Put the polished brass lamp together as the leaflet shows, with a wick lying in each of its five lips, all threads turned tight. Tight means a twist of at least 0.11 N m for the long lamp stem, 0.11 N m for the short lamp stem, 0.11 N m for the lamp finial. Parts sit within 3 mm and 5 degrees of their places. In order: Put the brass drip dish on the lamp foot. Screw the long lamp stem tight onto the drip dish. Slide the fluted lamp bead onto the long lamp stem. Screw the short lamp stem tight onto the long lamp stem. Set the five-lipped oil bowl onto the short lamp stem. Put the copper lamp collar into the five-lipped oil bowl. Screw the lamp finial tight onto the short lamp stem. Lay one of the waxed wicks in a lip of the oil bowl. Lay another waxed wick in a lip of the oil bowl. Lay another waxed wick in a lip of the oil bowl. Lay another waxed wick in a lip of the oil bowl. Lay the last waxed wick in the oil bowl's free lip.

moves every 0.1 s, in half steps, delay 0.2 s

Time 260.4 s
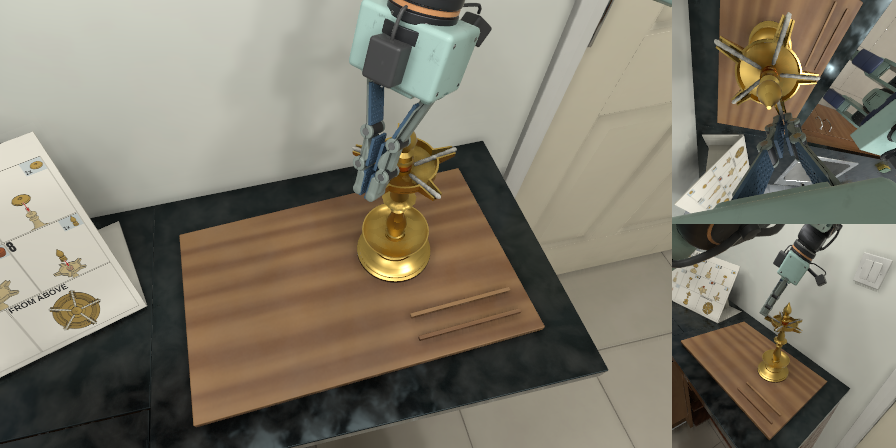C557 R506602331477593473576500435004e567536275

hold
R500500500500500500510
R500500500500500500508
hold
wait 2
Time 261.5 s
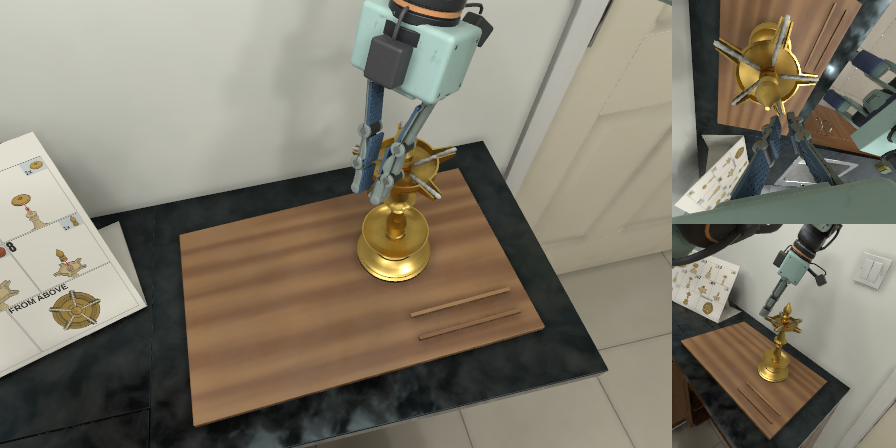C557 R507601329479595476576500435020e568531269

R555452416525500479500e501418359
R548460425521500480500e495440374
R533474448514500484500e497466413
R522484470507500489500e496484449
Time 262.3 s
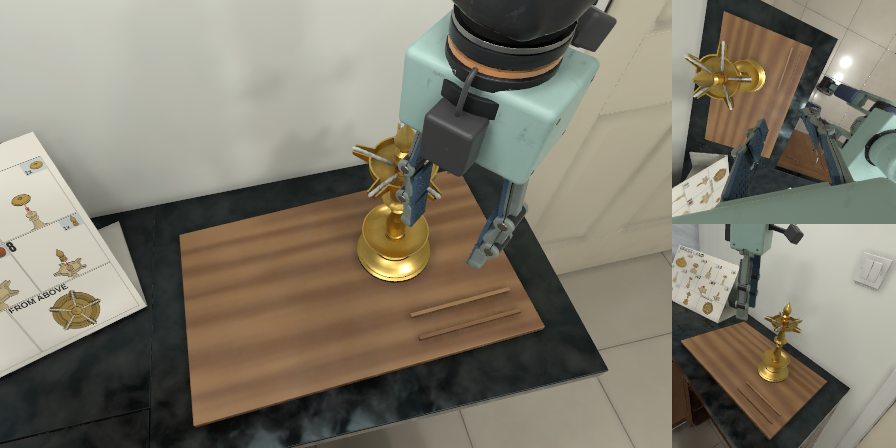C557 R522588306500600500576500435060e569512233

hold
hold
hold
hold
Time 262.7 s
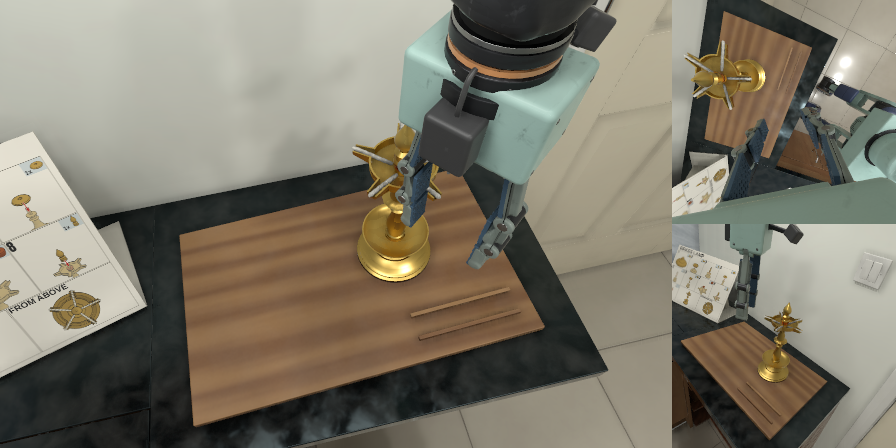C557 R522588306500600500576500435060e569512232

hold
hold
hold
hold
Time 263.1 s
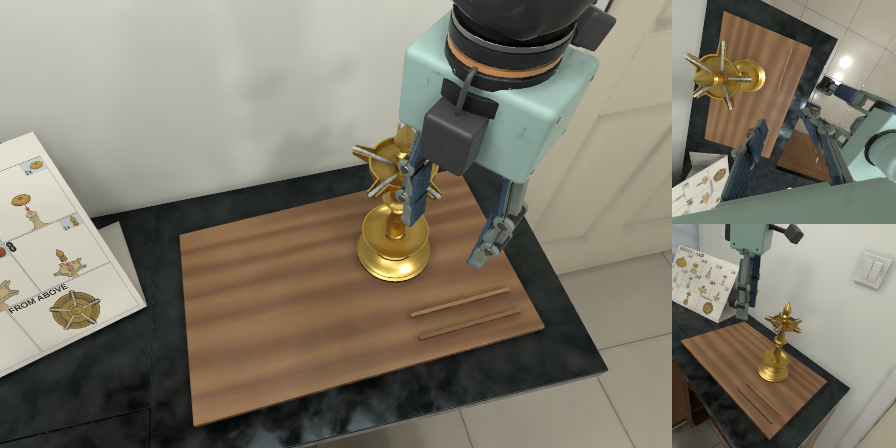C557 R522588307500600500576500435060e569512233

hold
hold
hold
hold
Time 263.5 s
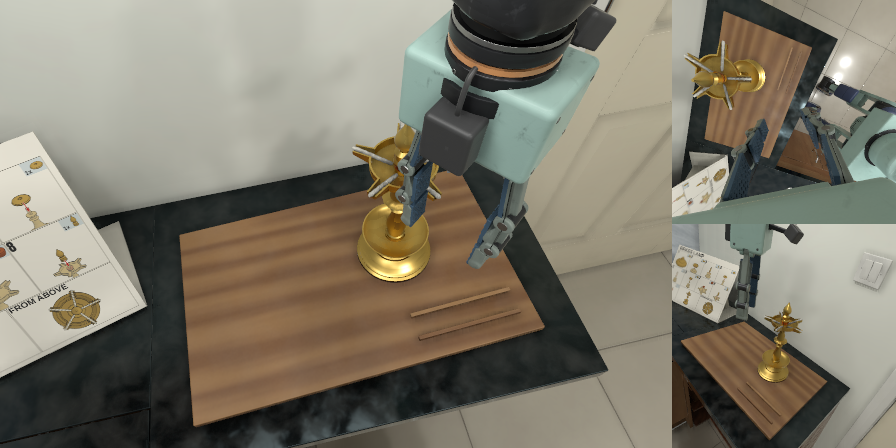C557 R522588307500600500576500435060e569512233

done
